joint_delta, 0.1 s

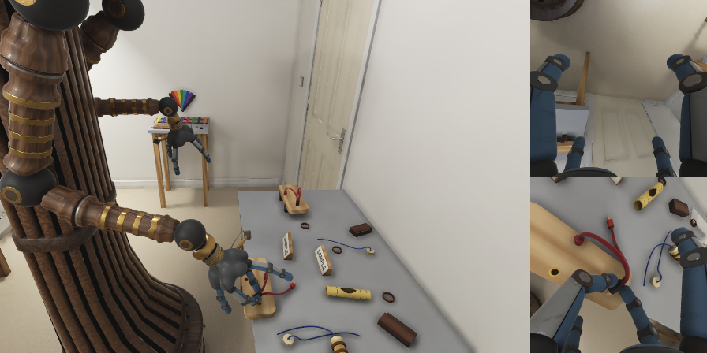R joints 12 -27 1 107 5 -39 85, 489 -318 62, 65 -9 -75, -15 -99 -1, 11, tips 0 -16 178, 116 0 177, 0 15 178, -116 0 177. L joints -8 -51 21 140 2 -76 -32, 238 425 190, 23 25 -94, -87 48 -8, 195, tips 0 110 179, 110 0 179, 0 -110 179, -110 0 179. Torso joints 605. Base. Camera 379 -902 757, 17 88 -45, 99 -15 6

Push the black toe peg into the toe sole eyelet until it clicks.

R474470513444526711486489t500507496i500500499m500490494 L500500499499499501500500m500500500 B500500500
